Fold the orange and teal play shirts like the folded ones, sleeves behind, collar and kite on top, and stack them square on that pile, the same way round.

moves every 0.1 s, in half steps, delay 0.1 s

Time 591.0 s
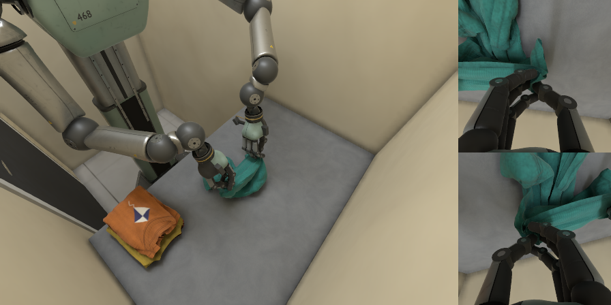C555 R495662333537592487570482569000t500496644i523499644m500513650r477494644e389622356 L524667367514595471571510569000t500505645i523495645m500487649r477504644e523582460

R509478486495500497500 L517470493493498493500
R509478486495500497500 L516470491495498494500
R509478486495500497500 L516472491495496494500
R508480488495500497500 L515474490495496494500
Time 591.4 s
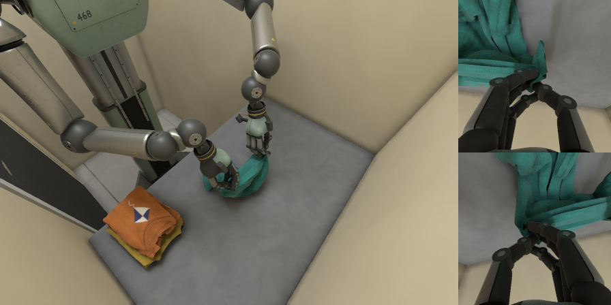C555 R498658331540590483569483570000t500496644i523499644m500513650r477494644e390621353 L528661365519593467571510570000t500505645i523495645m500487649r477504644e524580462

R509480486495500497500 L515472490493498493500
R508480488495500497500 L515472490493498493500i500502499
R508482488495500497500 L513476491495496494500
R508482488495498497500 L513478491496496496500
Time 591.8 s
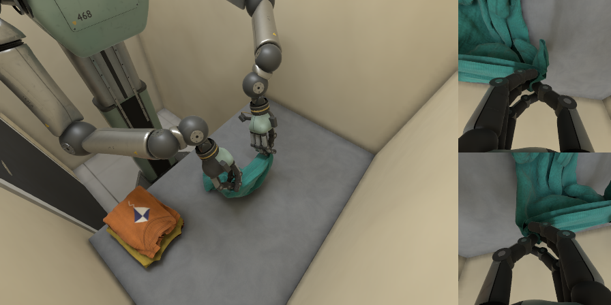C555 R501654328542589479569484571000t500497643i523499644m500513650r477494644e391620350 L532656363524590464570510571000t500504644i523495644m500487649r477504644e525579463

R508482488495498497500 L513476491496498496500
R506484489 L512478489496498496500i500501500
R506484489497500497500 L512480489495498494500
R508486491496500498500 L510480491496498496500
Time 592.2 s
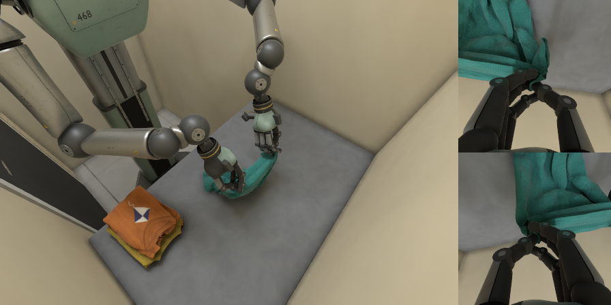C555 R503651325544587477568485572000t500497643i523499644m500513650r477494644e392618347 L535652360527588461569510572000t500504644i523495644m500486649r477504644e526578463

R506486492496500498500 L509482492496498496500
R505488493497500497500 L506484492496498496500
R500492494 L504490496
hold
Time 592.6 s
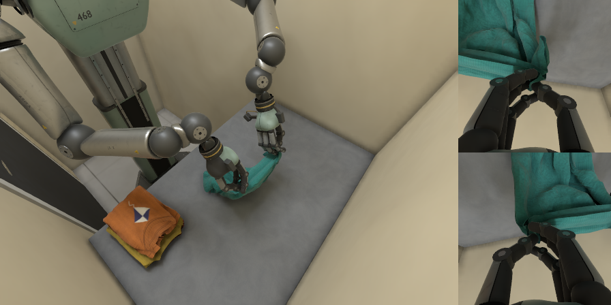C555 R505648324545586475568485572000t500497643i523499644m500513650r477494644e393617345 L537648358530586459568511573000t500504644i523495645m500486649r477504644e526577463

hold
L496498501
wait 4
R503494495496500498500 L504494496497500497500e503492495
R509492489495502497500 L509490489496500496500
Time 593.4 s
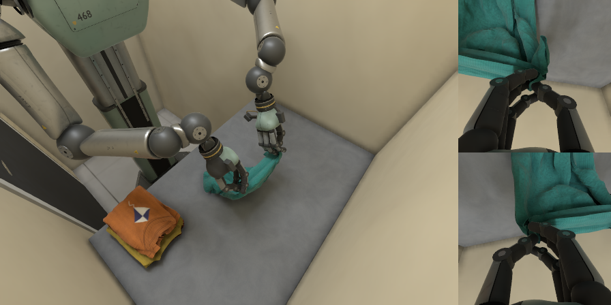C555 R505648324545586475568485572000t500497643i523499644m500513650r477494644e393617344 L537648358530586459568511573000t500504644i523495645m500486649r477504644e526577463

R512488487495502494500 L514486485495498494500
R514486485493500493500 L514488485493498493500
R515486481492502491500 L515484484492498491500
R517486483492502491500 L515484484492498491500
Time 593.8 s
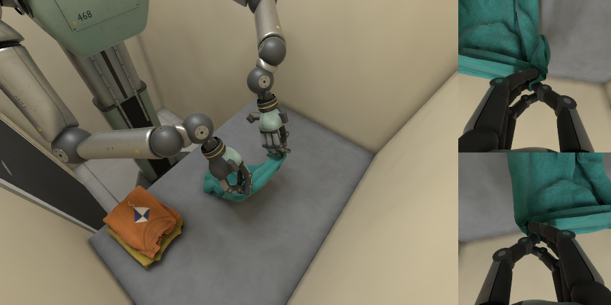C555 R508646321548583471568486572000t500497643i523499644m500513650r477494644e393615339 L541646355534583456568511573000t500504644i523495645m500486649r477504644e527576462

R518484481492502491500 L517484480492498491500
R518484481492502491500 L518484478492500491500
R520484480491502492500 L520482480491500490500
R520484480491502492500 L518482481491498490500
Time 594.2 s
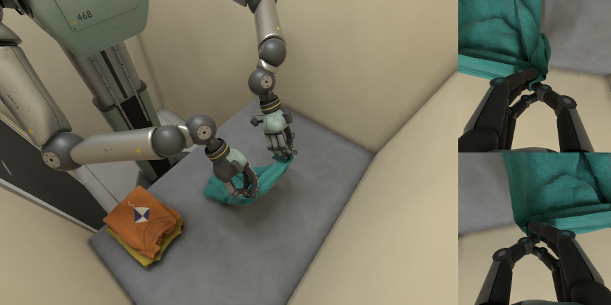C555 R513643317553578465568486572000t500497643i523499644m500513650r477494644e394610331 L545643351539578452568511572000t500504644i523495645m500486649r477504644e527576462

R518484481491502490500 L518482481492498491500
R517486483492502491500 L515484481492498491500
R517486483493500493500 L514484482492498491500
R515486484493500493500 L515486484493500493500
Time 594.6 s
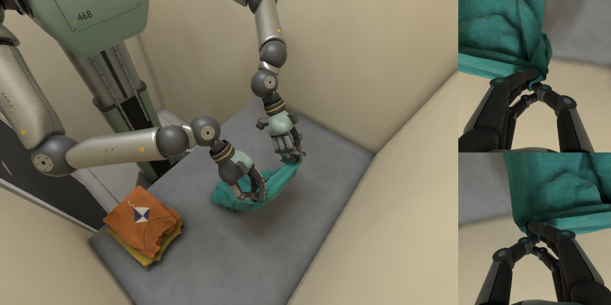C555 R518640312557572460568487572000t500497643i523499644m500513650r477494644e395606325 L549640346545572447568510573000t500504644i523496645m500486649r477504644e527576462

R514486485493502493500 L515486487493500493500
R511490488495502494500 L511488488495498494500
R505492493496500496500 L505492493496498496500
hold
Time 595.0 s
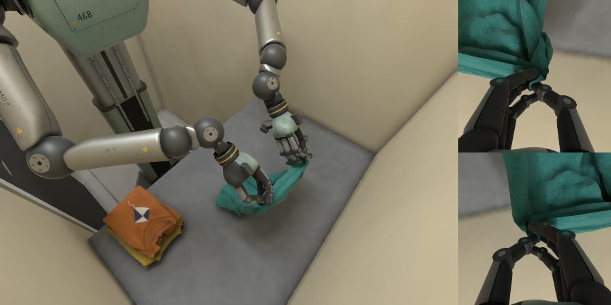C555 R521637309560567456568486572000t500497643i523499644m500513650r477494644e397602322 L553637343549567445568510573000t500504644i523496645m500486649r477504644e527576461

hold
hold
hold
hold
